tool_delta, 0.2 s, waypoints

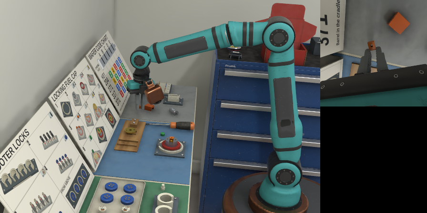R -45 783 1719, 0 100 0, 92 0 39, 13. Camera 1627, 2 41 91, 100 -5 0

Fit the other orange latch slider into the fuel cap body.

R437499477500499511487
